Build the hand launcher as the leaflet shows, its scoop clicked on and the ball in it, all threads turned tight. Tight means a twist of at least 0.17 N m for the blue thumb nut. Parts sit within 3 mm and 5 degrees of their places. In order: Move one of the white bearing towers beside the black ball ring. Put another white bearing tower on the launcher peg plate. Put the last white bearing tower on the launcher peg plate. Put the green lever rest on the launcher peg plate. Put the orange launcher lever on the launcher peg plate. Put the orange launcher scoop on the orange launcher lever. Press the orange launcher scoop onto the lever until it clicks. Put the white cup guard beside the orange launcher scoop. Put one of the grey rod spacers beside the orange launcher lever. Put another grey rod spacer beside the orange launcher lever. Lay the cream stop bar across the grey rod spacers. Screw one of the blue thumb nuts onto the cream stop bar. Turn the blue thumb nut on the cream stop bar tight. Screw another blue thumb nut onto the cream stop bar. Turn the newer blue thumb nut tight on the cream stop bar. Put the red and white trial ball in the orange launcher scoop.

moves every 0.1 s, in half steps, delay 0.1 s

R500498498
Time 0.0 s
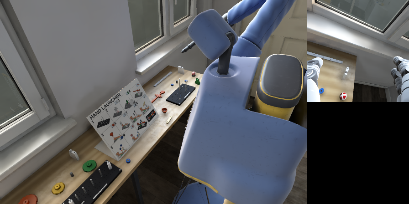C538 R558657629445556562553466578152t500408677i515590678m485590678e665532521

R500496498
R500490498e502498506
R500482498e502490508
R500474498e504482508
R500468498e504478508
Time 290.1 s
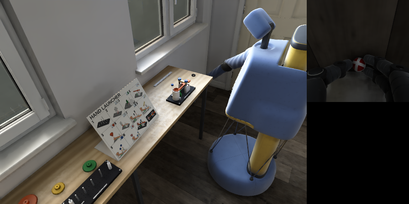C538 R602915780478595522434502425023t500476677i515522678m485523679e662750698

Rt500505498i500498499m500496499
Rt500508498i500498499m500495499
Rt500507498i500497499
hold
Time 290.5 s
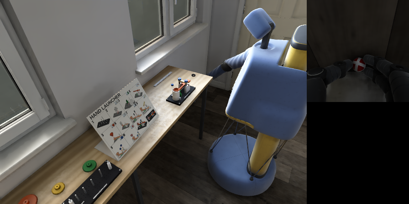C538 R602915780478595522434502425022t500477677i515521678m485523678e662750698

Ri500496499
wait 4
R502494500
hold
hold
hold
R500490498m500494498
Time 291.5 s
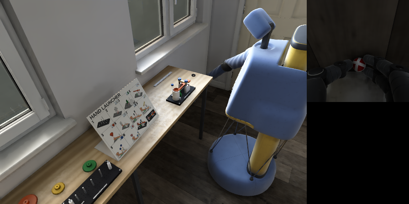C538 R602915780478595522434502425022t500477677i515521678m485523678e662750698

R500486498
R504476496
R504468494
R502476496
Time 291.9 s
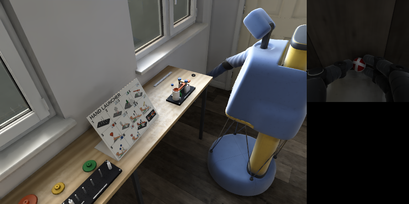C538 R603912779478595522434503425022t500477677i515521678m485523678e666748701

R500488498
hold
hold
hold
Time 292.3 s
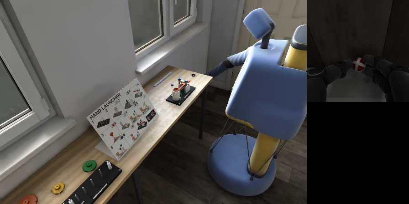C538 R603910779478595522434502425022t500477677i515521678m485523678e669745703

R500492500
R500484500e486498492
R500476498e486488490
R500468498e486484490
R502464498e488480490
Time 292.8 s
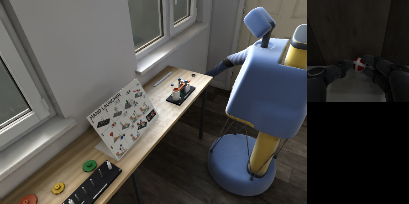C538 R603908779478595522434502425022t500477677i515521678m485523678e668742703

R502456500e490472492
R502450498e494464496
R500444498e498458500
R500446500e496462498
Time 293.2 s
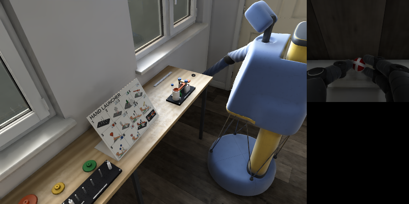C538 R603899779478595522434502425022t500477677i515521678m485523678e669733704

R500454498e490470492
R500458496e486472490
R500454498e490468492
R500454500e488470492
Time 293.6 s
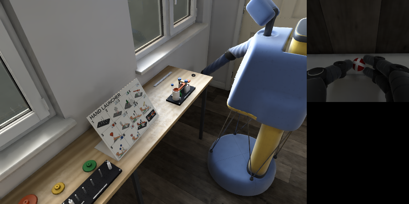C538 R603889779478595522434502425022t500477677i515521678m485523678e670723704

R500456498e488472492
R498458498e488472490
R500458498e488474490
R500454498e490470492
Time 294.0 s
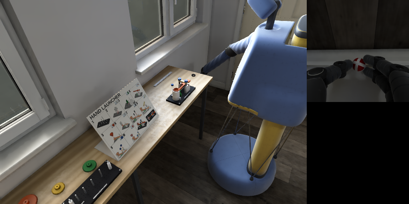C538 R603880779478595522434502425022t500477677i515521678m485523678e670714704

R502454500e488470492
R500454498e488470492
R500456498e488470490
R500454500e490470492
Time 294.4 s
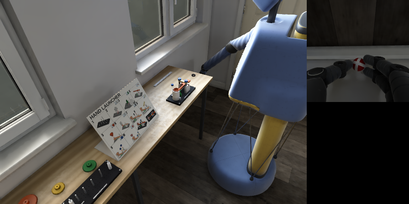C538 R603871779478595522434502425022t500477677i515521678m485523678e670705704

R500456498e490470492
R502456498e488472492
R500456498e488470490
R500456498e486472490
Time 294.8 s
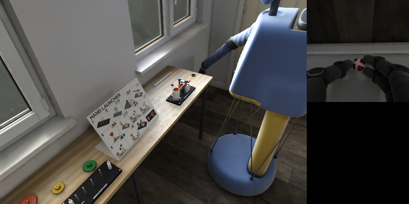C538 R603862779478595522434502425022t500477677i515521678m485523678e670696704

R500456498e486470490
R502454498e488470492
R500452498e490468494
R500454498e490470492
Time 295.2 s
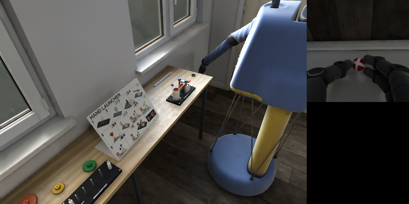C538 R603853779478595522434502425022t500477677i515521678m485523678e670687704

R500456498e488474490
R502454500e488470492
R500454498e488470492
R500456498e486472490
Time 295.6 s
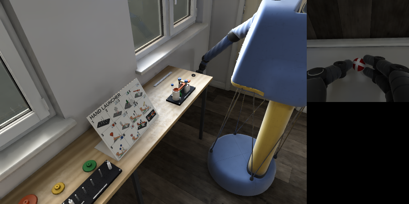C538 R603844779478595522434502425022t500477677i515521678m485523678e670678704

R502456498e486472490
R500456498e484472490
R500462498e480478486
R500470498e478486482
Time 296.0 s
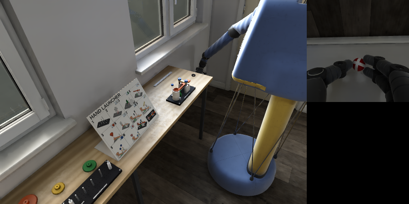C538 R603835779478595522434502425022t500477677i515521678m485523678e670669704

R502478498e482494486
R502484498e488500490
hold
hold
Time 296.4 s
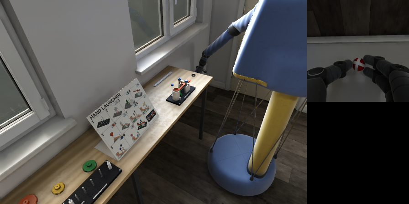C538 R603831779478595522434502425022t500477677i515521678m485523678e668665703

hold
hold
R502474490502496498500
R502450480504492496500
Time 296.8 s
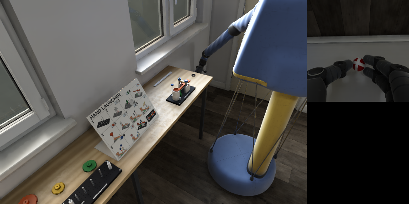C538 R603831779478595522434502425022t500477677i515521678m485523678e668664703

R502426474504488496500t500507498i500495499
R499410464506486494500i500495498m500494498
R501394458508482492500t500508497i500494498m500493498
R499384452508480492500t500509497e557412537
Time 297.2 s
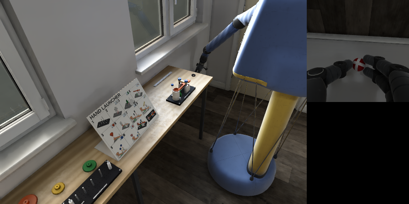C538 R604817773480595525441508420022t500477677i515521678m485523678e682650712

R501378450508480492500e553412533
R501378450508480492500
R501380450508480490500
R499380448510478490500
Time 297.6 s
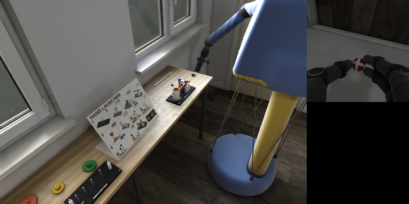C538 R604791763481594529454518413021t500477676i515521678m485523678e696630719

R493384446508478492500
R485386442506480494500e530446508
R477390436506480494500e516454506
R469394434504480492500e508462506
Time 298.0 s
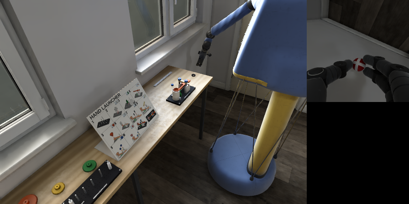C538 R603766751481593533470526408021t500477676i515521678m485523678e707616722

R461398431502478492500e496470506
R457402429500478494500e488472506
R457402425500478494500e482468508
R457402427500478494500
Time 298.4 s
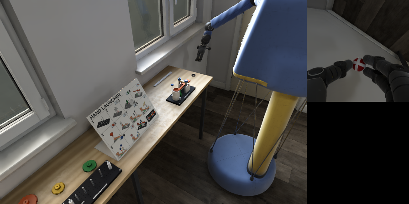C538 R596743736480593532486530405021t500477676i515521678m485523678e709608723

R455402427500480494500
R455402425500480494500
R453404423500478494500
R451410421500478494500e446470511
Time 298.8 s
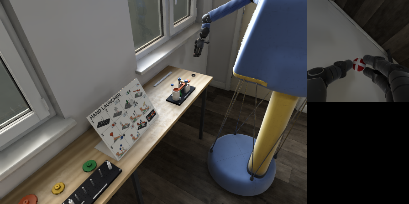C538 R587722720478593529503531405021t500477676i515521678m485523678e703602724

R447422413498478494500e430470509
R441434405498478494500
R436454399500480496500
R432468393500478496500
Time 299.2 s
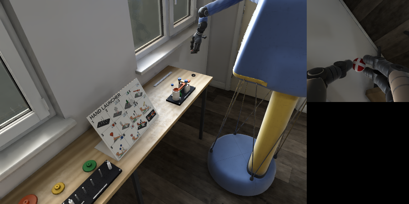C538 R575705701476594525520530407021t500477676i515521678m485523678e689596726

R432476391498478496500e392492498
R434478393498478498500
R434478391498478500500t500506498i500496499m500495499
R434480391498478498500
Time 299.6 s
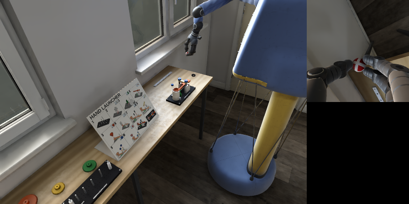C538 R561700678474594521536529411021t500477676i515521678m485523678e665595726

R434480393500478498500e392494480
R434480391500478500500m500494498e392490472
R434480391498478500500
R436480391498476500500
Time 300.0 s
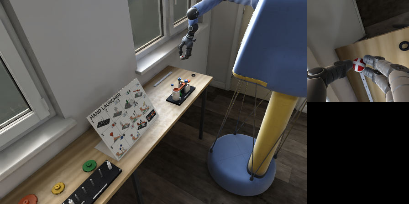C538 R546696654471595516551529419022t500477676i515521678m485523678e639593720

R440480393500478500500e401486462
R442480393500478500500e393434450
R448480391498478498500e395416442
R456478387498478494500t500507498i500495498m500493498e405444439
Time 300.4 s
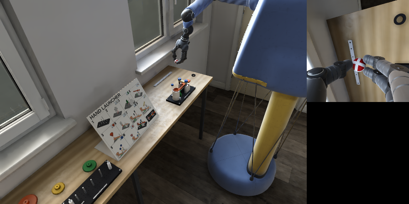C538 R534693633470595511562528427022t500477676i515521678m485523678e614586709

R464478385498478490500t500508497i500494498e409478435
R470480380498478486500t500506498i500496498m500494498e411490433
R472480378498478484500e411488425
R476484376498478484500
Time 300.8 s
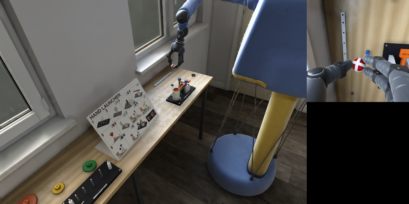C538 R524688605475597505577523440022t500477676i515521678m485523678e591577693

R478482376500480484500i500496499e415484409
R482484378500480482500e416452395
R492494376500478482500e422422383
R508506378500478484500t500507498e434444391
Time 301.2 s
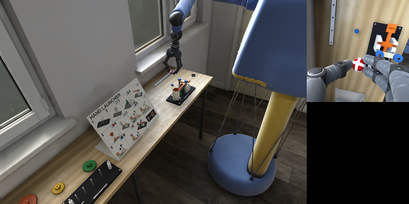C538 R520686578488599502588511454022t500477676i515521678m485523678e571571671

R520524396498480486500i500495498m500493498e449476407
R525540424498482490500t500508497e463488429
R519544456498488494500t500509497i500494498m500492498e475508454
R510540480498494496500
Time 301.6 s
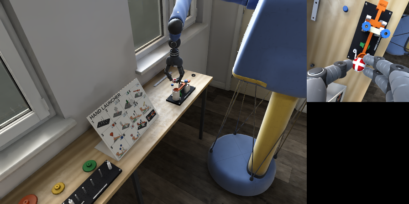C538 R523691555498600501595502468022t500477676i515521677m485523678e558561648

R504526494t500508498i500495499m500493498
R502510500t500506498i500497499m500494498
hold
R502498498
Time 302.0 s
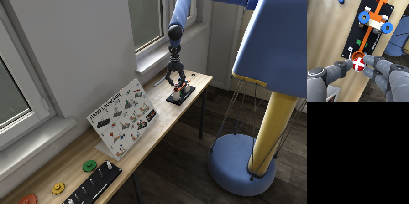C538 R524697553500600500596500470022t500477677i515521678m485523678e556565645

Ri500496499
hold
hold
R500500498
hold
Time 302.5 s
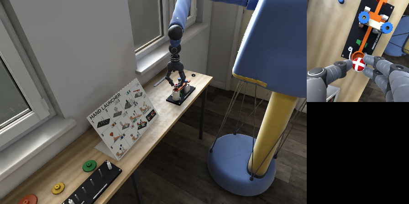C538 R524697553500600500595500470022t500477677i515521678m485523678e556565645

R502500498
hold
hold
R502502502
R502508506
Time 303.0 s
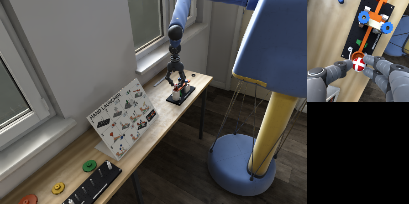C538 R524698553500600500595500470022t500477677i515521678m485523678e556566645

R502518504500500502500
R500526502
R500522498
R500512496
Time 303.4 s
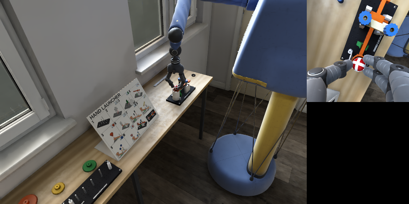C538 R524703554500600500595500470022t500477677i515521678m485523678e556568646

R502506498
R502504498
hold
Rt500507497
